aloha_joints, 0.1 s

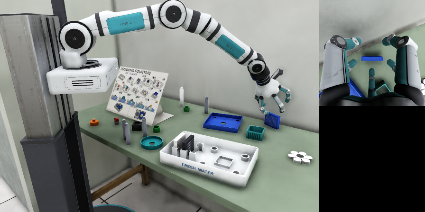R joints -5 73 53 25 23 106, 890 119 112, 52 21 -83, -39 -80 -45, 90, tips 0 -53 146, 50 -16 146, 31 43 146, -31 43 146, -51 -16 146. Torso joints 792. Base. Camera 340 -921 506, 1 94 -34, 100 -3 -4
[-0.092, 1.269, 0.926, 0.439, 0.400, 1.852, 0.57, 0.000, -0.053, 0.146, 0.050, -0.016, 0.146, 0.031, 0.043, 0.146, -0.031, 0.043, 0.146, -0.051, -0.016, 0.146, 0.792, 0.000, 0.000, 0.000]

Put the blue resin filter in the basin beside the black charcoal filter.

[-0.094, 1.321, 0.862, 0.413, 0.409, 1.886, 0.57, 0.000, -0.053, 0.146, 0.050, -0.017, 0.146, 0.031, 0.043, 0.146, -0.032, 0.043, 0.146, -0.051, -0.017, 0.146, 0.791, 0.000, 0.000, 0.000]
